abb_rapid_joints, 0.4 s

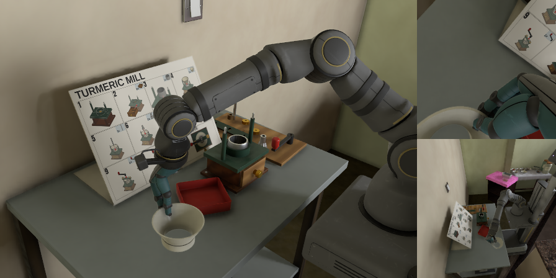R joints -15 47 45 79 -45 66 86, 416 345 111, -45 15 -88, 84 -27 -47, 0, tips 12 35 103, 18 42 105, 3 42 104. Torso joints 538. Base. Camera -28 766 640, 55 -67 -50, -76 -65 5
MoveAbsJ [-15.1,47.3,45.5,79.3,-44.6,66.5,86.3], vmax, fine, tool0;
g_MoveTo 0.0;
Set_thumb [12.5,35.0,103.2];
Set_index [18.0,41.5,105.0];
Set_middle [3.4,42.2,104.4];
Set_torso [537.6];
Set_base [0.0,0.0,0.0];

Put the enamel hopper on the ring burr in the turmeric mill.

MoveAbsJ [-14.8,47.2,45.6,79.5,-44.4,66.4,86.1], vmax, fine, tool0;
Set_thumb [19.1,70.5,78.2];
Set_index [14.1,14.7,86.9];
Set_middle [4.5,29.3,96.5];
Set_base [17.8,-42.6,0.0];
